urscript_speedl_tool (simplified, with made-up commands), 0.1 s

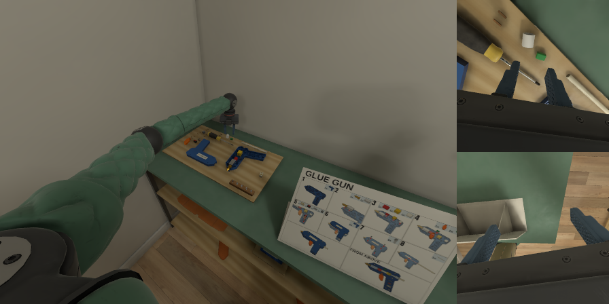R 722 312 272, 0 100 0, 94 0 -34, 110. L 4 607 905, 0 100 -1, 99 0 -10, 40. Base. Head 20 40. Camera 1480, 0 65 76, 100 1 0

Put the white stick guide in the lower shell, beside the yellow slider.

right: speedl(in_tool([0.004, 0.002, 0.003, 0.00, 0.00, 0.00]), a=5)
right: rq_move(0)
left: speedl(in_tool([0.079, -0.039, 0.007, -0.01, 0.00, -0.20]), a=5)
left: rq_move(161)
set_base([0.000, 0.000, 0.00])
set_head([0.00, 0.00])
